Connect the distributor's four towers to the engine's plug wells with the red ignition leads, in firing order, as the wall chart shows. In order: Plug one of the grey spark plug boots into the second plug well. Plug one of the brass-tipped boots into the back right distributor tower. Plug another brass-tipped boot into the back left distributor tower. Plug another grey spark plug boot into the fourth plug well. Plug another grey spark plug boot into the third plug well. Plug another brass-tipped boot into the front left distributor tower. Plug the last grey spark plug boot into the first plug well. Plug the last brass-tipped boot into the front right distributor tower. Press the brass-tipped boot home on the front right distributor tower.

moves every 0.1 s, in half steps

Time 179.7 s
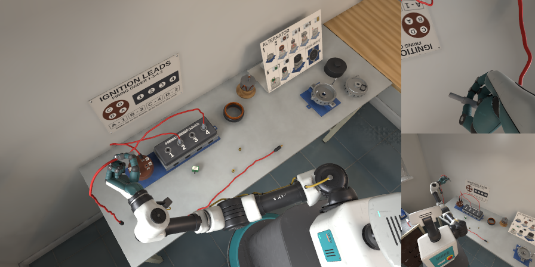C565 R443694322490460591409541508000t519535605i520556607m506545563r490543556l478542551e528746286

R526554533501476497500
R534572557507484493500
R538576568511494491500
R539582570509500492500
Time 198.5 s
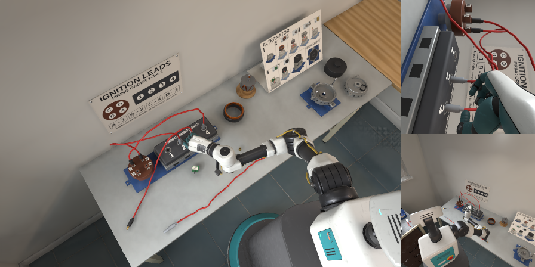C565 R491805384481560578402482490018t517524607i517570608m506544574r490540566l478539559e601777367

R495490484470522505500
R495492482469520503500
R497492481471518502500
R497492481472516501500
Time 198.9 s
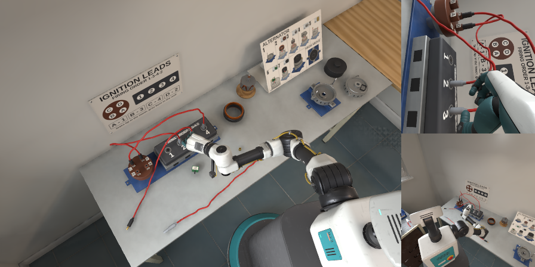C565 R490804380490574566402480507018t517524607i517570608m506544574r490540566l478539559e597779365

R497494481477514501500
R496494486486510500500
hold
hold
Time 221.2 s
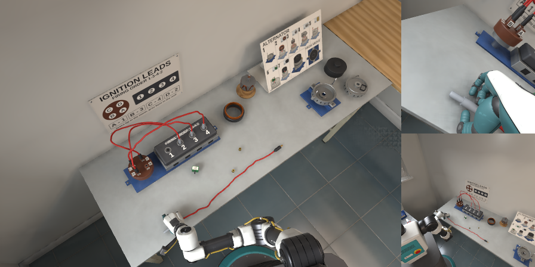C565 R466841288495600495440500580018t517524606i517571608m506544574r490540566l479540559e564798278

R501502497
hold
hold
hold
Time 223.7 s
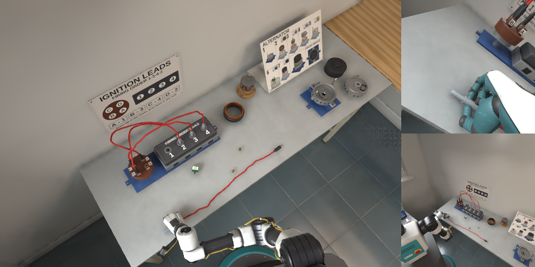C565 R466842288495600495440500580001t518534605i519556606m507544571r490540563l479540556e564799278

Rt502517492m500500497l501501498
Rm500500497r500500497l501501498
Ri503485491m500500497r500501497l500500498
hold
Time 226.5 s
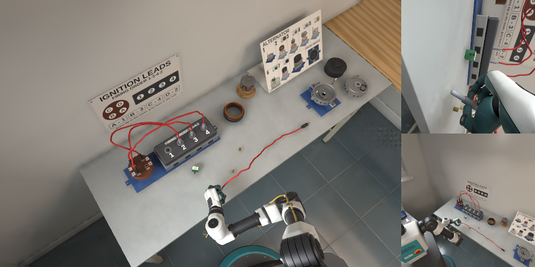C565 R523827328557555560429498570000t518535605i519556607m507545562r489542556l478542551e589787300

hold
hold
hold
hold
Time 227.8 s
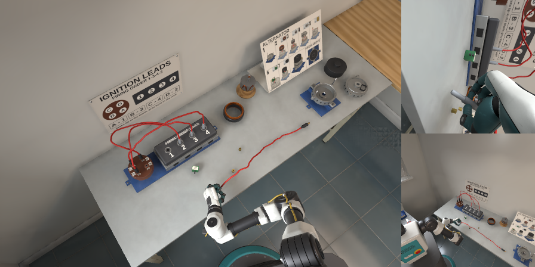C565 R522827329557555561428498570000t518535605i519556607m507545562r489542556l478542551e588786301

R490492514504500495500
R478486533507498489500
R465478550508498483500
R457474560508498483500
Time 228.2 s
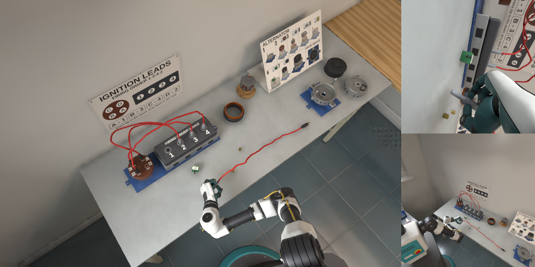C565 R518824336561548563428501569000t518535605i519556607m507545562r489542556l478542551e584785304

R448464568508498483500
R443456574508498483500
R440448578509498485500
R439444579509496487500
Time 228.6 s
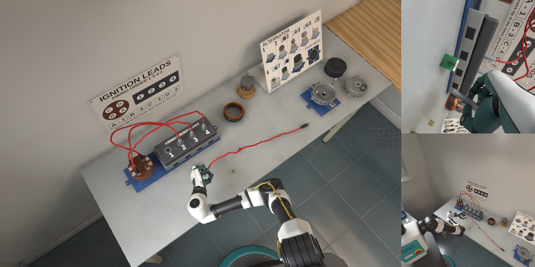C565 R507816352565537566427505569000t518535605i519556607m507545562r489542556l478542551e572779311

R438442577510494489500
R436440576509492492500
R433440570511486495500
R428442566512480497500
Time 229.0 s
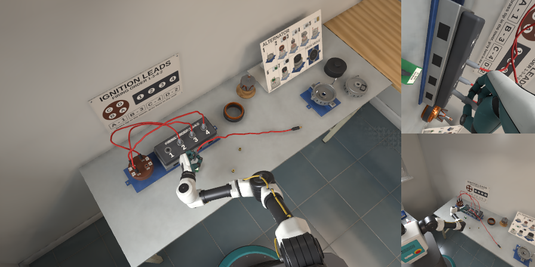C565 R494805367562530572423504564000t518535605i519556607m507545562r489542556l478542551e562773316

R424452552514470500500
R423462539513464501500
R424476522513460501500
R426484511514460500500
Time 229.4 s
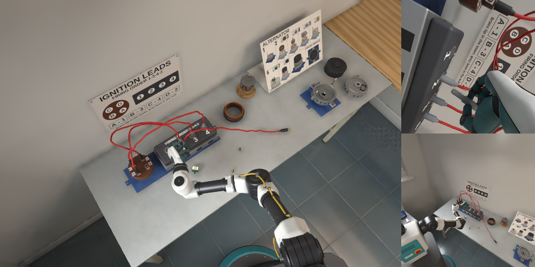C565 R479798375544523586411500546000t518535605i519556607m507545562r489542556l478542551e557770318

R431494503513460499500
R437502502512464497500
R444512502510468496500
R451522500508472497500
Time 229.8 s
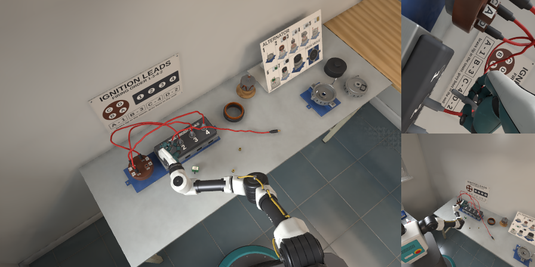C565 R466799377525516596403499525000t518535605i519556607m507545562r489542556l478542551e555773315

R464530499505480497500
R477534501503488498500t502515492i503484489r500501500
R487522499
R496508498500496500500
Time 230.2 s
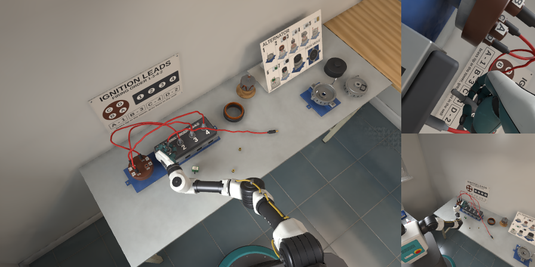C565 R461804378518513597402499518001t518535605i519556607m507545562r490543556l478542551e552776311

hold
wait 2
R501496497
hold
R501494497
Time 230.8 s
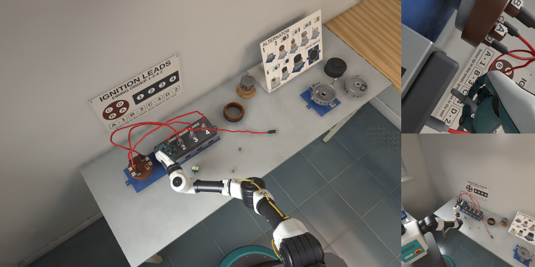C565 R461805378517514598402499517002t518534606i519558608m507545562r490543556l478542551e552776311

hold
R503494498
hold
hold
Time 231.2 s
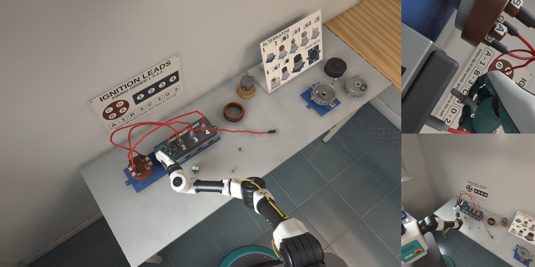C565 R461804378517514598402499517003t518533606i519558608m507545562r490543556l478542551e552776311

hold
hold
hold
hold
R501496497
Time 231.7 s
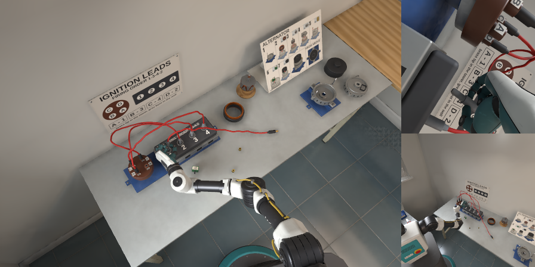C565 R461804378517514598402499517003t518533606i519558608m507545562r490543556l478542551e552776311

hold
hold
hold
hold
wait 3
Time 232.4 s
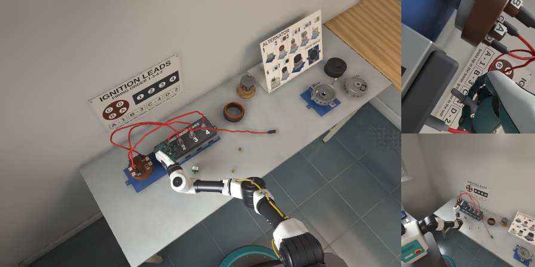C565 R461804378517514598402499517003t519533606i519558608m507545562r490543556l478542551e552776311

hold
hold
hold
hold
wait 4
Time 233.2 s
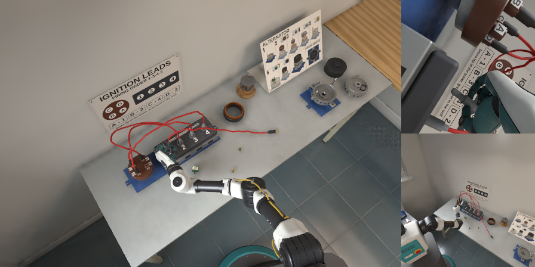C565 R461804378517514598402499517003t519533606i519558608m507545562r490543556l478542551e552776311

hold
hold
hold
hold
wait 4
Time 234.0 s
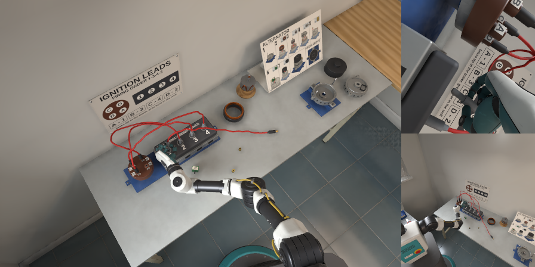C565 R461804378517514598402499517003t519533606i519558608m507545562r490543556l478542551e552776311

hold
hold
hold
hold
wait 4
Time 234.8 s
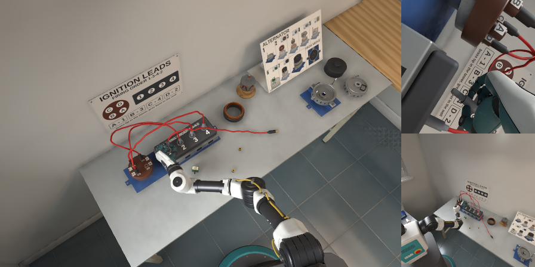C565 R461804378517514598402499517003t519533606i519558608m507545562r490543556l478542551e552776311

hold
hold
hold
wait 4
R501500497
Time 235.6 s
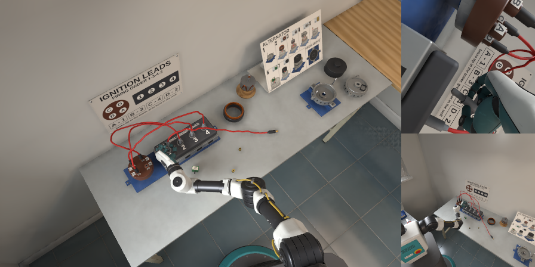C565 R461804378517514598402499517003t519533606i519558608m507545562r490543556l478542551e552776311

R500506496
R500510496
R501510497
R502510499
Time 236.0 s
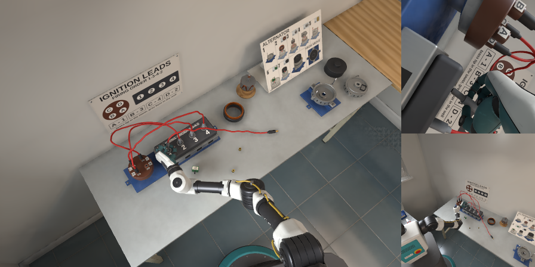C565 R461807377517514598402499518003t519533606i519558608m507545562r490543556l478542551e552777310

R501508497
R500506496
R496504493499500498500
R496506493
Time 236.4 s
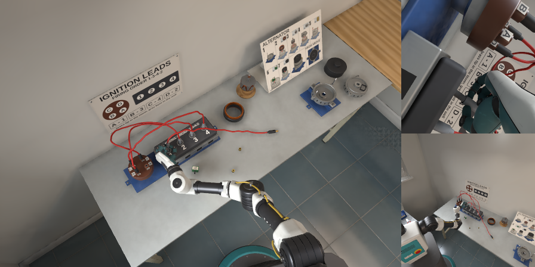C565 R461808377517514598402499517003t518533606i519558608m507545562r490543556l478542551e551778309

R495506492
hold
hold
hold
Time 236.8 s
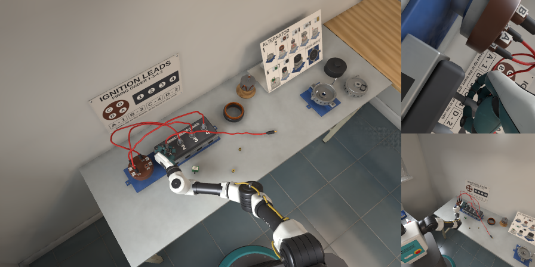C565 R460808377517514598402500518003t516533606i519558608m507545562r490543556l478542551e550778308

hold
hold
hold
R501498497
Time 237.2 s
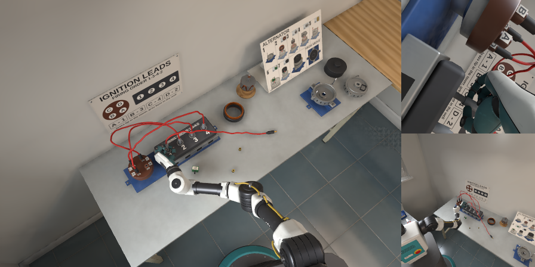C565 R460808377517514598402500517003t516533606i519558608m507545562r490543556l478542551e550778308

R501490497
R501486497
R501484497
hold
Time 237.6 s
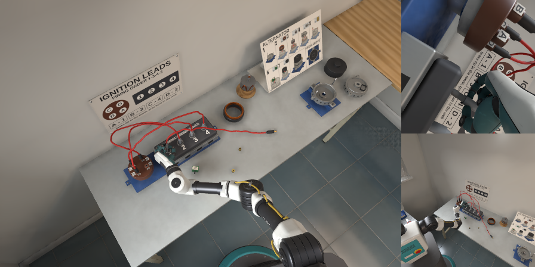C565 R460806377517514597402500517003t518533607i519558608m507545562r490543556l478542551e550777309

hold
hold
hold
hold
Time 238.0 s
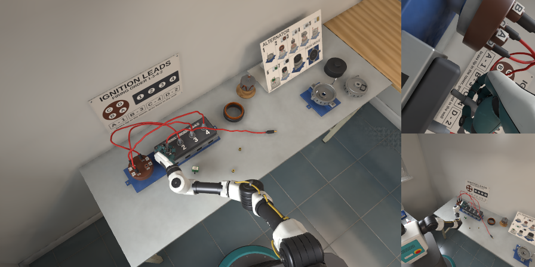C565 R460806377517514597402500517003t518533607i519558608m507545562r490543556l478542551e551777309

hold
hold
hold
hold
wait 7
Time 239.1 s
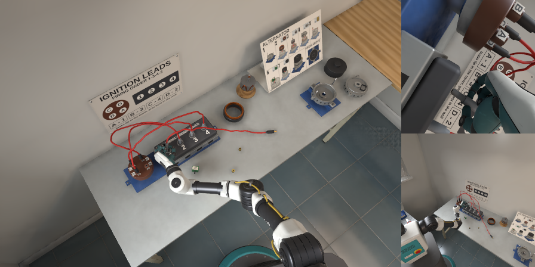C565 R460806377517514597402500517003t518533607i519558608m507545562r490543556l478542551e551777309

hold
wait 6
Rt502517491i504482487
hold
hold
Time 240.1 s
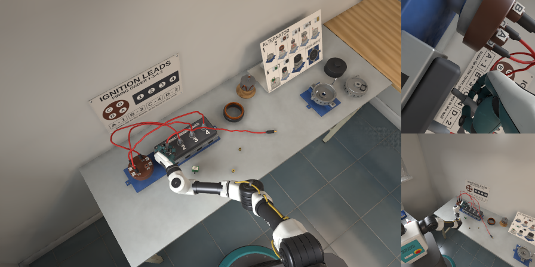C565 R460806377517514597402500517003t519533607i518558608m507545562r490543556l478542551e551777309

hold
hold
hold
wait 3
R506496501
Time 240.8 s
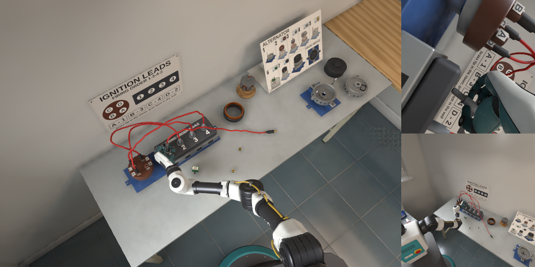C565 R460806377517514597402500517003t519533607i518558607m507545562r490543556l478542551e551777309

R510496505
R510496505
hold
hold
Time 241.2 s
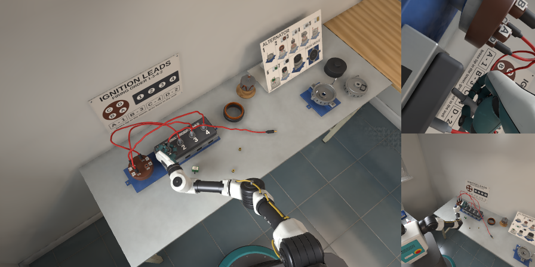C565 R461806378517514597402500517003t519533607i518558607m507545562r490543556l478542551e552776310

hold
hold
hold
hold
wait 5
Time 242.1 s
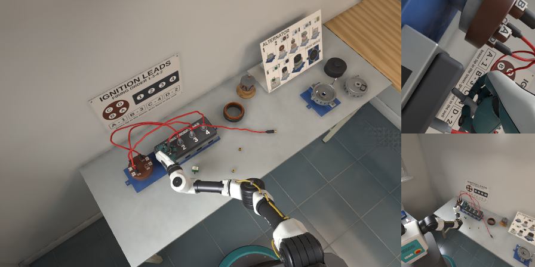C565 R461806378517514597402500517003t519533607i518558607m507545562r490543556l478542551e552777310

hold
Rt500517491i504482487
hold
hold
hold
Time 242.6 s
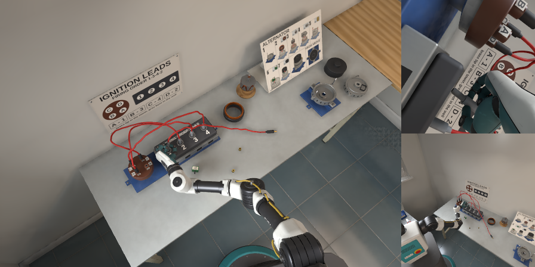C565 R461806378517514597402500517003t518533607i519558607m507545562r490543556l478542551e552777310

hold
hold
hold
hold
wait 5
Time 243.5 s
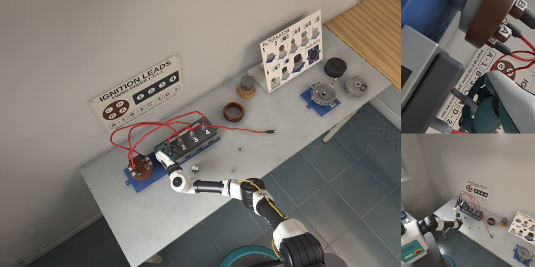C565 R461806378517514597402500517003t518533607i519558607m507545562r490543556l478542551e552777310

hold
hold
hold
hold
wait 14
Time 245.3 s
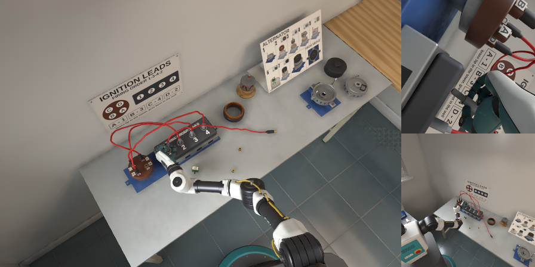C565 R461806378517514597402500517003t518533607i519558607m507545562r490543556l478542551e552777310

hold
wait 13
R501498497
R500502496
R500506496
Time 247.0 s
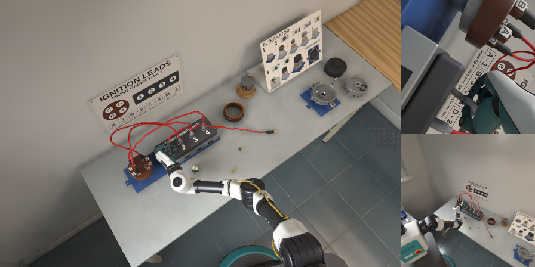C565 R461807378517514597402500517003t518533607i519557607m507545562r490543556l478542551e552777310

R501508497
R500506496
R498504494
R496506493
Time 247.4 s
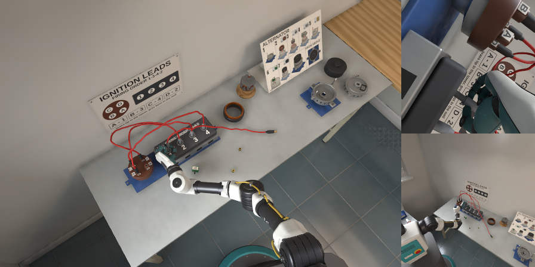C565 R461808378517514598402500517003t517533607i519558607m507545562r490543556l478542551e551778309

R496506493
hold
hold
hold
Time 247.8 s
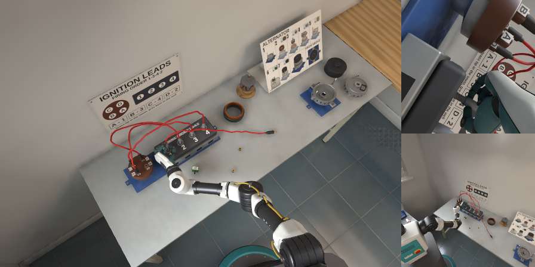C565 R460808377517514598402500518003t516533607i519558607m507545562r490543556l478542551e550778308

hold
hold
hold
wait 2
R503496498
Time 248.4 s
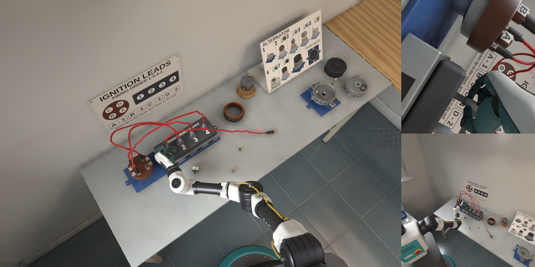C565 R460808377517514598402500518003t516533607i519558607m507545562r490543556l478542551e550778308

R503488501
R505486504
R505486504
R506490501t502518490i503482488
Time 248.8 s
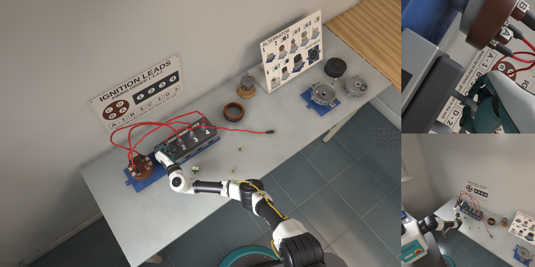C565 R461807378517514597402500517003t517533607i519557607m507545562r490543556l478542551e551777310

hold
hold
hold
hold
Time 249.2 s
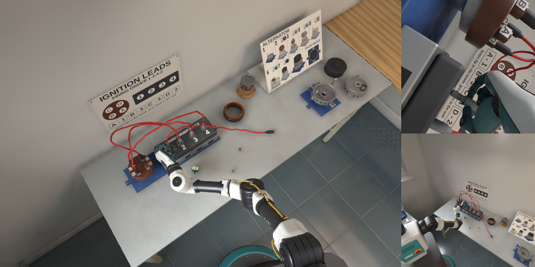C565 R461806378517514597402500517003t517533607i520557607m507545562r490543556l478542551e551777310

hold
hold
hold
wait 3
R497498499
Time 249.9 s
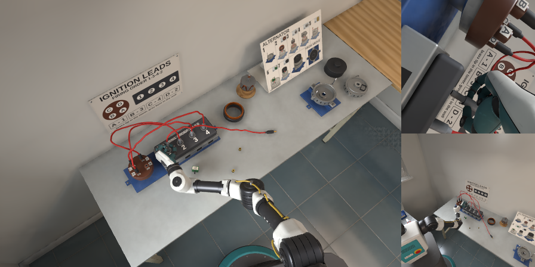C565 R461807378517514597402500518003t517533607i520557607m507545562r490543556l478542551e551777310

R494502499
R494502499
R498502497
R501502497
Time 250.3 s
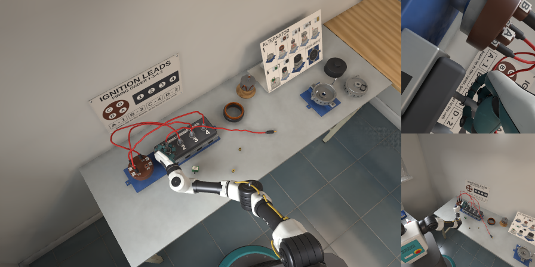C565 R460808379517514597402500518003t517533607i520557607m507545562r490543556l478542551e550777309

R501502497
R501502497
R501502494t504518490i503483489
R502502492
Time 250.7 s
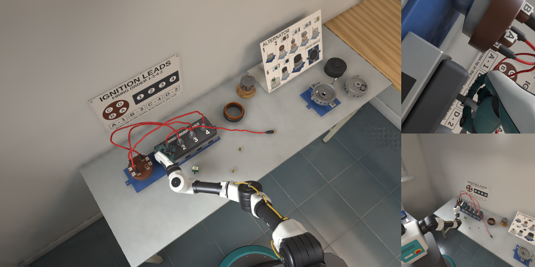C565 R460809378517514597402500518003t517533607i519557607m507545562r490543556l478542551e549778308

R501500490
hold
hold
hold
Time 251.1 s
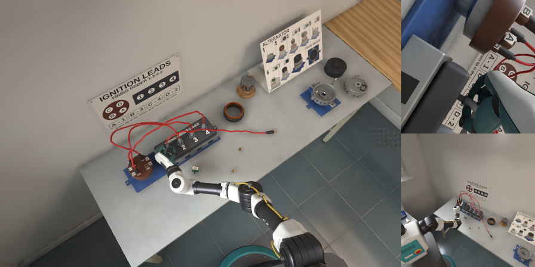C565 R460809378517514597402500517003t518533607i518557607m507545562r490543556l478542551e549778308

hold
hold
hold
R502500496491500501500t503519489i504482488
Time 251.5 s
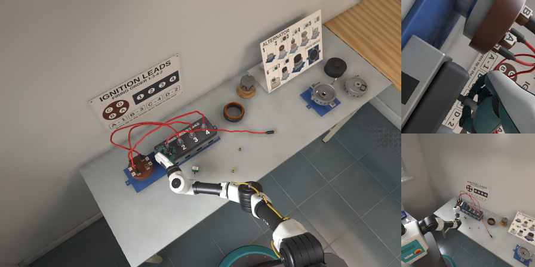C565 R460809378517514597402500517003t518533607i518557607m507545562r490543556l478542551e549778308

R501504494481500503500t503520488i504481488
R501506494474500504500
R500510493474500504500i504481487
R501518494483500503500
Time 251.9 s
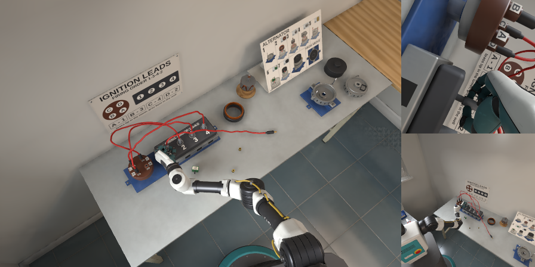C565 R460811377516530594401500517003t517533607i519558608m507545562r490543556l478542551e551776310

R501528494
R501532494
R503538493
R503544498
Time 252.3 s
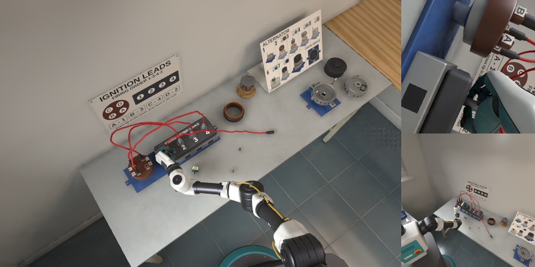C565 R460815377516531594401499517003t516533606i518558608m507545562r490543556l478542551e550778309

R502544499
R501536494
R502534492
R501532494
R502530496
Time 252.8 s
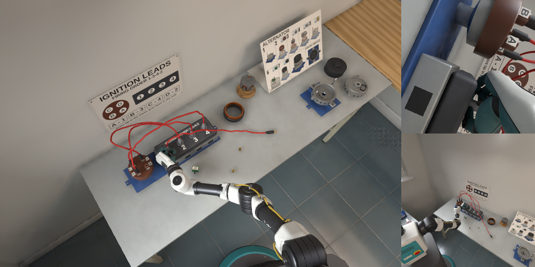C565 R460816377516530594402498517003t513534606i518558607m507545562r490543556l478542551e548778307

R502522496
R502512496
R502506496
R501502494
